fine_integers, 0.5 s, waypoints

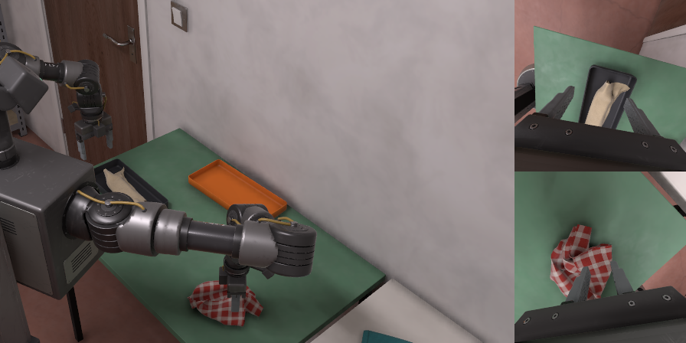R 294 -449 855, -1 1 -100, -90 -44 0, 37. L 619 217 912, 0 0 -100, 93 -37 0, 90. Base. Camera -749 -922 2182, 73 30 -61, 41 -91 5
29447,-44897,85465,-26654,16606,151,3716,61925,21715,91178,-25965,-17678,-21,8957,0,0,0

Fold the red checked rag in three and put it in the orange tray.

28652,-46395,79398,-25049,18950,5,2758,61988,21684,91204,-25978,-17653,-27,8957,-9,-1,3
